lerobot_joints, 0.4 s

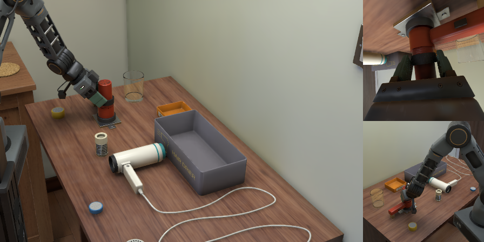R joints 36 28 126 -92 33 -41, 349 -334 92, -1 -66 -75, 100 -1 0, 56. Torso joints 522. Base. Camera -1197 -422 919, 85 -11 -51, -11 -99 3
{"j1.pos": 35.7, "j2.pos": 27.8, "j3.pos": 126.3, "j4.pos": -91.9, "j5.pos": 32.9, "j6.pos": -41.4, "grip.pos": 60, "t1.pos": 521.5, "forward.pos": 0.0, "left.pos": 0.0, "turn_left.pos": 0.0}

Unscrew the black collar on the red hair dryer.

{"j1.pos": 35.7, "j2.pos": 29.0, "j3.pos": 126.1, "j4.pos": -93.4, "j5.pos": 33.0, "j6.pos": -39.5, "grip.pos": 77, "t1.pos": 521.5, "forward.pos": 0.0, "left.pos": 0.0, "turn_left.pos": 0.0}
